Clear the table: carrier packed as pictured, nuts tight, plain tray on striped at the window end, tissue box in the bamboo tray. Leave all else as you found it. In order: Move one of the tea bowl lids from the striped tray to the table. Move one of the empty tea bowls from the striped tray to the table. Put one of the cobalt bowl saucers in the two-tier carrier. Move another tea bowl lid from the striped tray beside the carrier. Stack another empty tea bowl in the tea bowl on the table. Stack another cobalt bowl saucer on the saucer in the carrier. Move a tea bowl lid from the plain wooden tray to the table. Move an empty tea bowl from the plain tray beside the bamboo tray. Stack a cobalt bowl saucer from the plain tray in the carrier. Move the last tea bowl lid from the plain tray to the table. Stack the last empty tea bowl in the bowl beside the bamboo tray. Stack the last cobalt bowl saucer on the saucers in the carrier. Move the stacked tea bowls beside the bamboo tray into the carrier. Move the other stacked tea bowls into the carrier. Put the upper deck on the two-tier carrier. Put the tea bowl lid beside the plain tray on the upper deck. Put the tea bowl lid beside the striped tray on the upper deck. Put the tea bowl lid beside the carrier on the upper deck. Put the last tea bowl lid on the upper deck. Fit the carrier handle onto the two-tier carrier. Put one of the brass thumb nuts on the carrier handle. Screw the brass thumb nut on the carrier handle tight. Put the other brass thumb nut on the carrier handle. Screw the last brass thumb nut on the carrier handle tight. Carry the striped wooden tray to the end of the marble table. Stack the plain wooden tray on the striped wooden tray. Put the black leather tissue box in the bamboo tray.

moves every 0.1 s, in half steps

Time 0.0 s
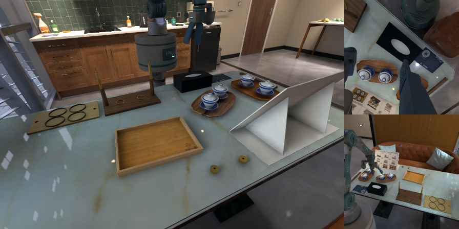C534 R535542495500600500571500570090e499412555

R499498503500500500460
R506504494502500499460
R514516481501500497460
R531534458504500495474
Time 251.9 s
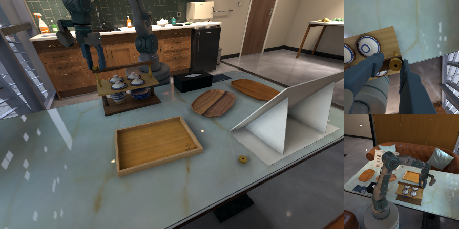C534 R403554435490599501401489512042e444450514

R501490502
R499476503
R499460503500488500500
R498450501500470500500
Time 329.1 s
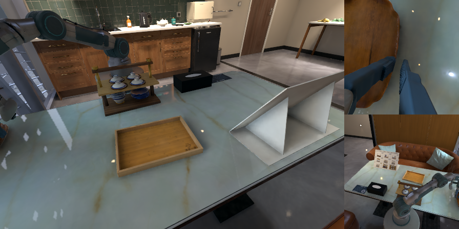C534 R328595368489596524593502536016e373505437

R607454523499478494540
R620460527499476494530
R618462528499474494500
R620462527500474491500
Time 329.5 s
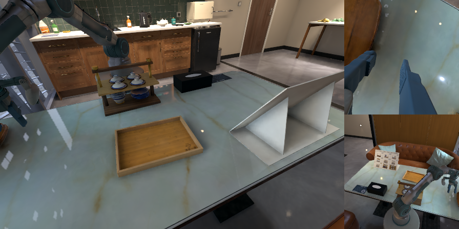C534 R353586373488597521585499553058e386486444

R620462527501476490500
R620462527501476490500
R620464527500474491500
R620462527501474493500
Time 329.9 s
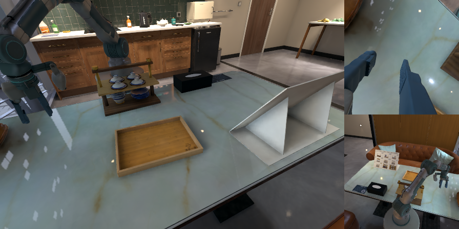C534 R378579378490598518573495568058e399474451

R620462527502474492500
R618462528504474491500
R617464529502476492500
R613468538502476492500
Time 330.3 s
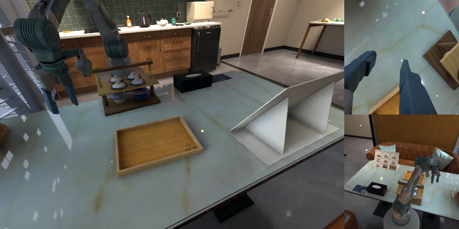C534 R404571383491598518559491581058e410467458

R608470550502478492500
R598476565502480492500
R591480578503480494500
R586486590503482494500
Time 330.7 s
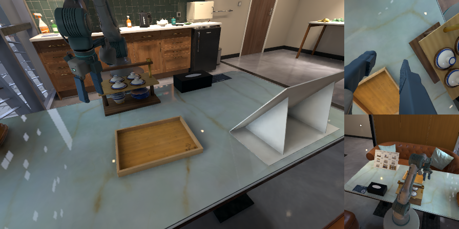C534 R426566396492598518544488589058e418460469

R583492596503484494500
R583496596504484495500
R586500594504482495500
R591506589506480494500
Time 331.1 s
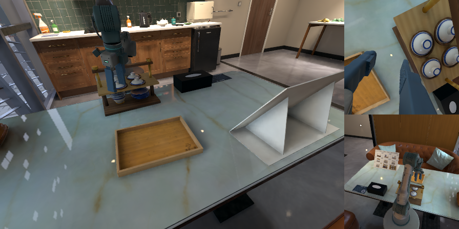C534 R444566416492598519532485594058e423454482

R594508587505480493500
R597510584505480493500
R597510584506478494500
R597512584506478494500
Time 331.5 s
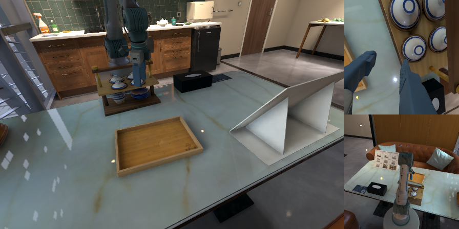C534 R465568434493598520516481597058e429453489

R597512584506478494500
R597512584506480494500
R598514583506480494500
R598514583506478494500
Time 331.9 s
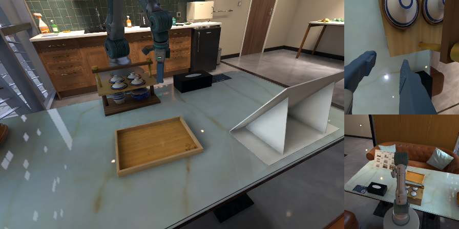C534 R485572452492597522500477597058e437453493

R597512581506478494500
R597512581508478493500
R597512581508478493500
R597512584506480494500
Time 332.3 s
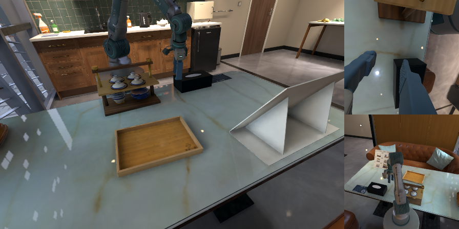C534 R506575469490596525482474595058e448457496

R597512584507480496500
R595512580507478496500
R591512573507480496500
R570510560507484496500
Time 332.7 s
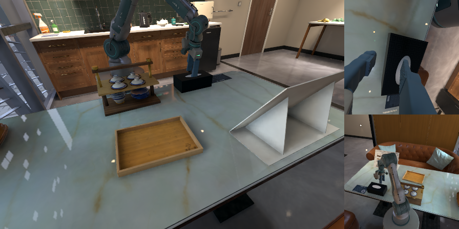C534 R526578486487596527467471590058e462463500

R546506538505490497500
R521500518
hold
R500498500501500497500
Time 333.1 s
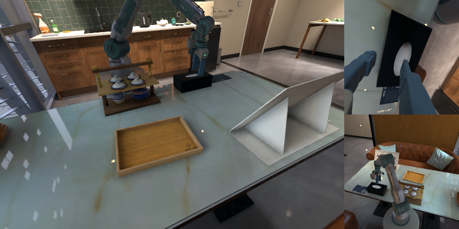C534 R533579491487595528463469588058e466465501

hold
R498502501
R498516501500498500500
R497532499
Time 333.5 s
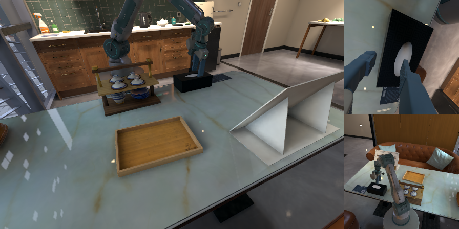C534 R533580491487595528462469587058e467466501

R499542498501498497500
R498540496501498497500
R500530496
R500518496
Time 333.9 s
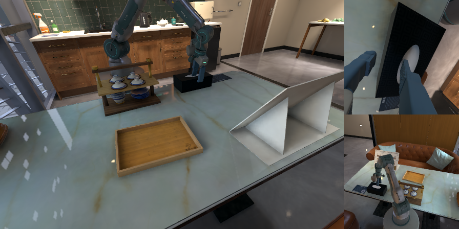C534 R533589491487595528461469587058e471469499

R500506496
R498502496499500498460
R497500499499500498460
R497498499500500500460
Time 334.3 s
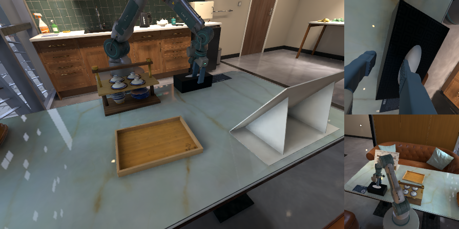C534 R534590490488595528461469587055e471470499

R497498499500500500460
R497498499500500500460
hold
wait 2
R497488499
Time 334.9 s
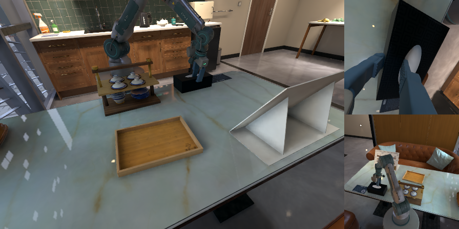C534 R534590490488595528461469587039e471470499

R496478500
R496460500
R495448496502504499500
R490450478502516499500
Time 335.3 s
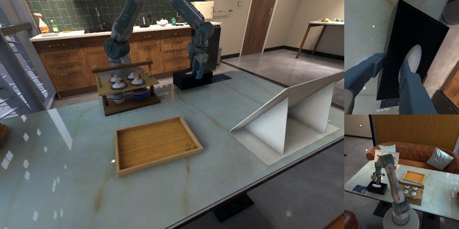C534 R533584490488595528462470587039e468467500

R482462460500530500500
R473476439501546502500
R466488425501558502500
R463494417500564500500
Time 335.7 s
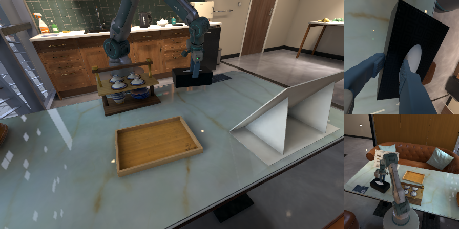C534 R528579478498595531492469595039e460463495

R462494416500566500500
R462494414500566500500
R461496412500566500500
R461494412500566500500
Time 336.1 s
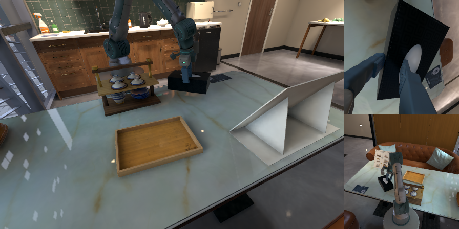C534 R520579459513595529539468587039e452461488

R463494413500566500500
R463496413500566500500
R462496411498566501500
R461494412498566501500
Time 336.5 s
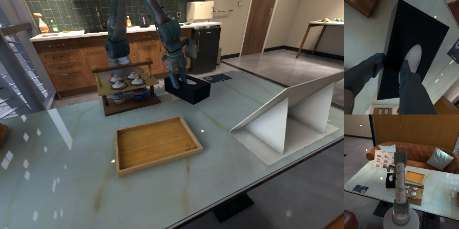C534 R512579440525595519576468557039e445459484

R462494414500566500500
R462494414500566500500
R461494412498566501500
R461494412498566501500
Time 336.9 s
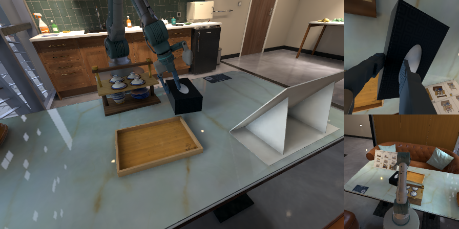C534 R503578421531595505594469513039e439459480

R461494412500566500500
R460496410500566500500
R460496410498566501500
R461494412498566501500
